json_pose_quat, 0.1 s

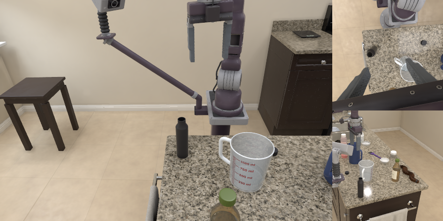R 305 -101 1281, 1 2 -100, -15 99 2, 84. Camera 974 -159 1503, -85 -10 -52, -8 100 -6
{"arm": {"position": [0.305, -0.101, 1.281], "rotation": [0.004, -0.076, 0.997, 0.009], "gripper": 0.084}}

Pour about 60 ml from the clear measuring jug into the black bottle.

{"arm": {"position": [0.323, -0.091, 1.242], "rotation": [0.015, -0.158, 0.987, 0.017], "gripper": 0.069}}
